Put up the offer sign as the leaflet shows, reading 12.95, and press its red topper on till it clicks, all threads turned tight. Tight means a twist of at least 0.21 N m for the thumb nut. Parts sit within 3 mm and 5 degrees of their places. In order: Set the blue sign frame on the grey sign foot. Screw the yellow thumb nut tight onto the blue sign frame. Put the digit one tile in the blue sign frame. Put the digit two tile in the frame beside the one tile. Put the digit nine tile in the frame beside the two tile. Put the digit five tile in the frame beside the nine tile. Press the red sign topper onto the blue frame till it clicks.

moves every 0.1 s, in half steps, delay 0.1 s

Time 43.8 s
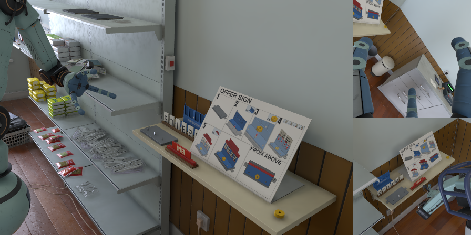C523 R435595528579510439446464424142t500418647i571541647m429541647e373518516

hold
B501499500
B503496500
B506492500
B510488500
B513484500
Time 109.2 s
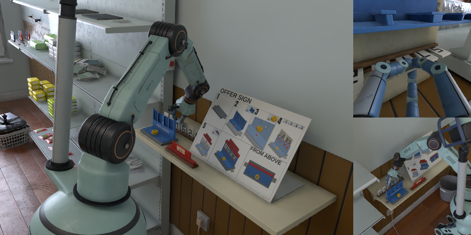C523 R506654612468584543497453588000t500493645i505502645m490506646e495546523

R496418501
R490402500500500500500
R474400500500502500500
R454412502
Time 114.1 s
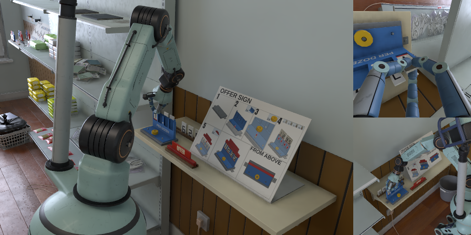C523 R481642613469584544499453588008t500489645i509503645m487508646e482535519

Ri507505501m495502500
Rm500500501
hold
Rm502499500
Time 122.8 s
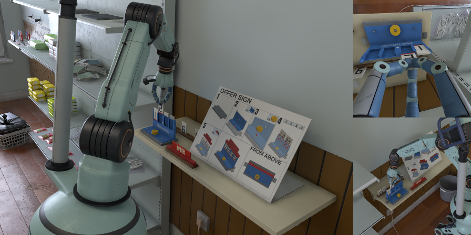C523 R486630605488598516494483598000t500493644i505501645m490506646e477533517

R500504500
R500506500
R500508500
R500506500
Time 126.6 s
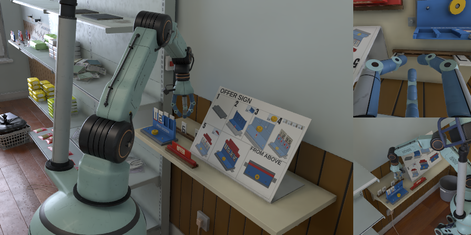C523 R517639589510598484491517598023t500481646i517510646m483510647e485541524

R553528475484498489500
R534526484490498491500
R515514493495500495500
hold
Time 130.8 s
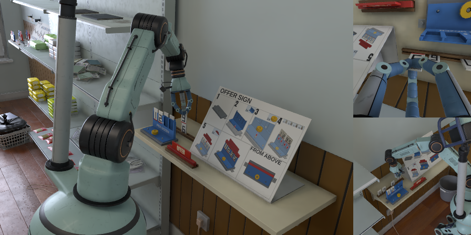C523 R510633590517596476491526596000t500494645i506503644m490506646e481541526

R426456529
R441468524
R456482518
R477502508
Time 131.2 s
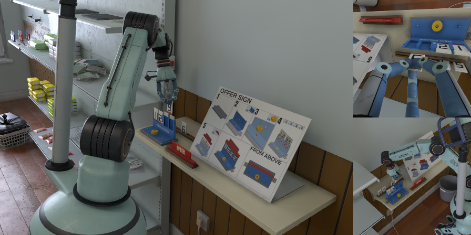C523 R494624596517595475493526596000t500494645i506502644m490506646e473540528

R492516503
R498514500500502502500
R500504500
hold
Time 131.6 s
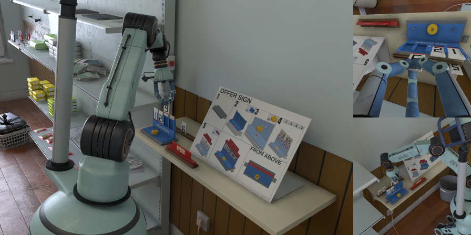C523 R493627596516595475493526596000t500494645i506502644m490506646e473541529

hold
hold
R502502498504502499500
R503506493508504499500
R501508496508502499500
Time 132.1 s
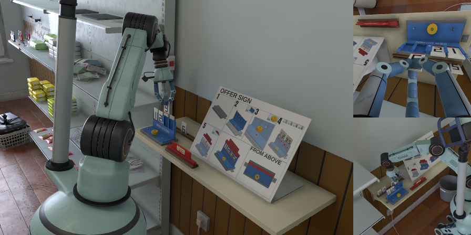C523 R493627596516596477494524597000t500494645i506502644m490506646e473540527

R500506500
R500508500
R500510500
R500510500
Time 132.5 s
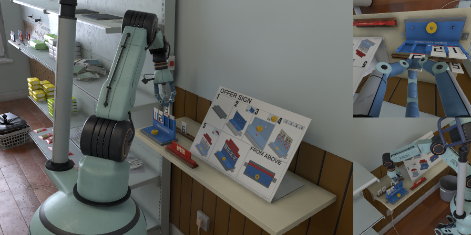C523 R493629596517596479495522597000t500494645i506502644m490506646e473539527

R500508500
hold
hold
hold
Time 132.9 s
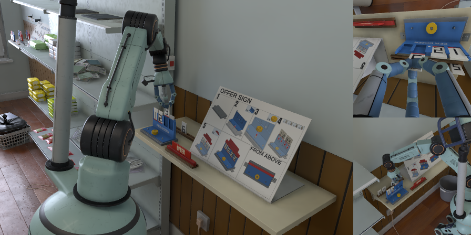C523 R493630596517596479495522597000t500494645i506502644m490506646e473540527

R500502500
R500504500498502500500
R500504500
R500506500
R500508500
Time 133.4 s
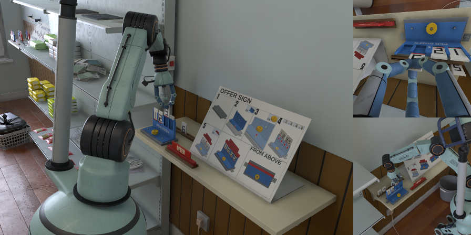C523 R493631596516596478496523597000t500494645i506502644m490506646e473540528

R500508500
R500508500
R500508500
hold
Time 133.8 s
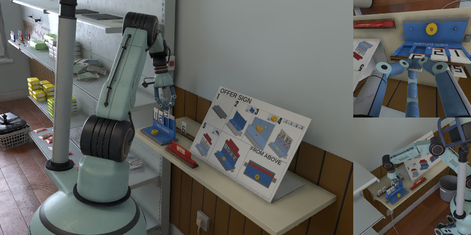C523 R493633596516596478496523597000t500494645i506502644m490506646e474541528

R500502500
hold
hold
R500518500
R500534500
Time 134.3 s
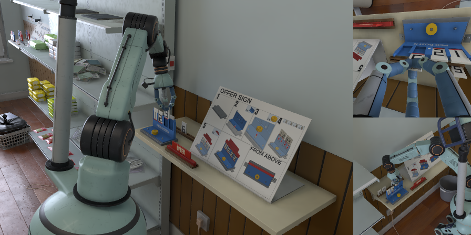C523 R493634596516596478496523597000t500494645i506502644m490507646e474541529

R500536500
R500530500
R500524498
R500516500t500518488i479488483m524485482
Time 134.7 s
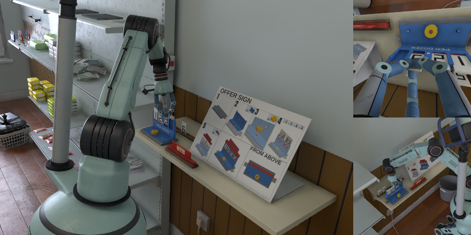C523 R493641596516596478496523597000t500494645i506502644m491507646e474543531

R500508500t500506496i492496495m509494495
Rt500499500i501501500m499500500
Rt500497500i503502500m498502500
Rt500496500i504503500m496503500
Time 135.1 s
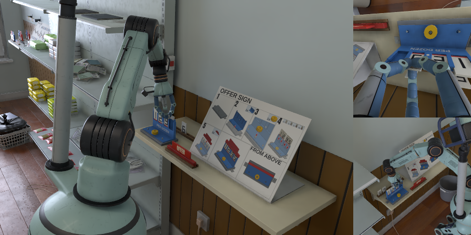C523 R493642596517596478496523597004t500492646i508503644m488507646e474544531

Rt500490500i507505501m493504500
Rt500489501i508506502m492504500
Rt500492501m496502501
Rt500497501m500500501
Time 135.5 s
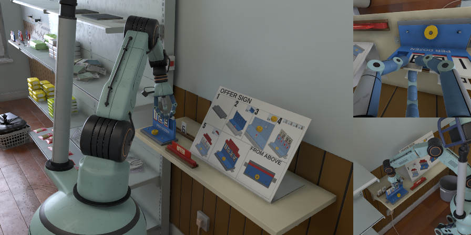C523 R493642595516596478496523597023t500481646i515508646m482511646e474544531

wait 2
Rm501499500
hold
R500496500
R503480495502500500500
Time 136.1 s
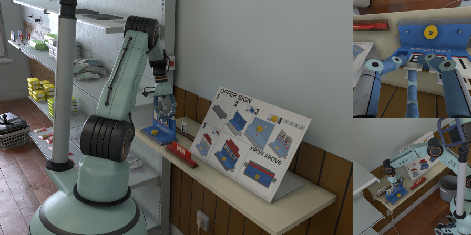C523 R493642596516596478496523597023t500480647i517509646m483510647e474544531

R505462493504498501500
R506462497509498507500
R505472507514500510500
R506488523519500515500
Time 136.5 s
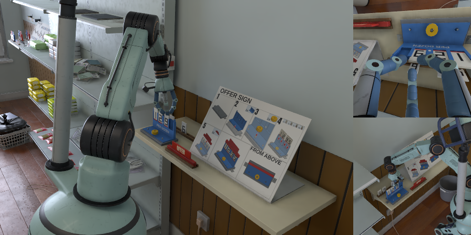C523 R494635595514598484494517598023t500480647i517509646m483510647e475539526

R504500538523498518500
R503506544528498520500
R505508540530498519500
R504510538530498519500
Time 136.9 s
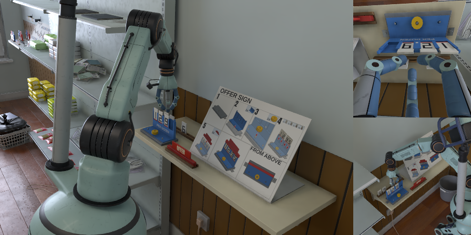C523 R495636604500600501492499600023t500481647i517509646m483510647e479538524

R504512536530498521500
R504514536530498521500
R504514536530498521500
R502514536530498521500
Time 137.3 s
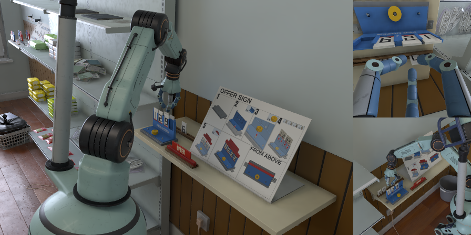C523 R495638612485596522493476597023t500481647i517509646m483510647e483539523

R502516536530498519500
R503520540530498519500
R505524540528498520500
R504528536525498518500
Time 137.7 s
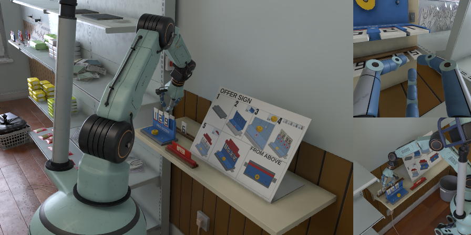C523 R495641621471586541497456590023t500481647i517509646m483510647e488544525

R503526528521498515500
R501518516
R501506506505500503500
hold
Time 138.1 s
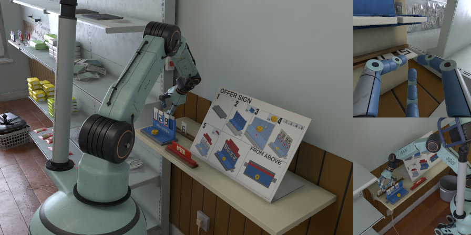C523 R495646627463578550500446584023t500481647i517509646m483510647e491548528

hold
R496506503
R493514509
R490520514
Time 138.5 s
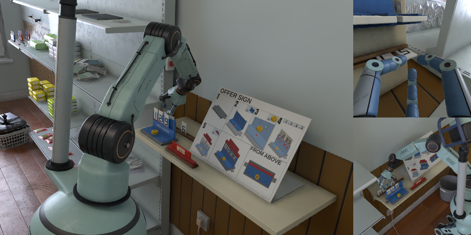C523 R495646627463578551500445584023t500481647i517509646m483510647e491549529

R491522516
R491524516
R492524514
R493522509
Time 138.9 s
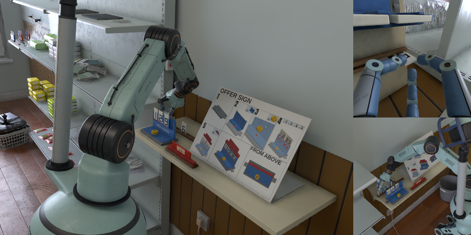C523 R493651630463578551500445584023t500481647i517509646m483510647e491553532

R497514505
R498508502
hold
hold
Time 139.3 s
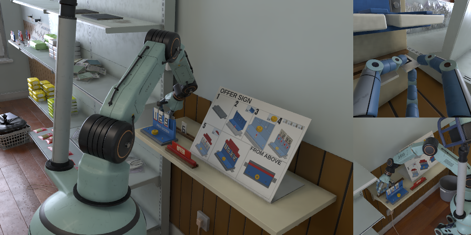C523 R492654631463578551500445584023t500481647i517509646m483510647e491554533

Rt500505500i497498501m505497500
hold
Rt500505500i496498500m505497500
Rt500505500i495497500m505497500
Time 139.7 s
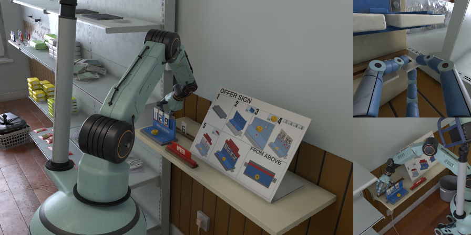C523 R492654631463578551500445584014t500485647i514508647m488507647e491554533

Rt500505500i495497500m505497500
Rt500505500i495497500m505497500
Rt500500499i494497500m501499499
Rt500499499i494497499
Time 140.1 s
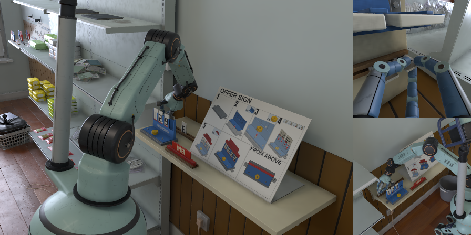C523 R492654631463578551500445584007t500489647i510505648m490507648e491554533

Ri494497499
Rt500512495i487493491m516490491
Rt500522488i476487480m528484480
Rt500527482i469484470m536480469
